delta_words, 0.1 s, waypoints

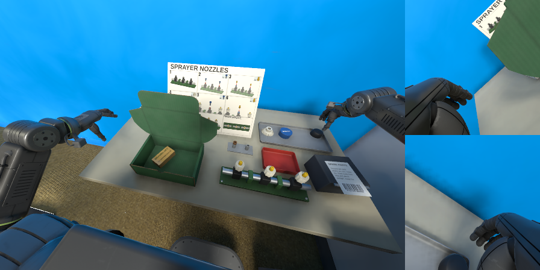R 537 404 446, -2 100 0, 43 1 90, 62, tips 12 2 105, 17 76 105, 3 76 105, -11 77 102, -23 77 91. L -360 359 377, 10 91 41, -20 42 -88, 81, tips 13 10 103, 18 -89 104, 3 -89 105, -11 -90 102, -24 -88 86. Base. Camera 487, 0 73 68, 100 0 0

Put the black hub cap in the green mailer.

R right 9 down 3 away 6 cw 1 tipright 1 close 1t500501500i500500500m500500500r500500500l500502500 L left 1 tipaway 0 B500500500
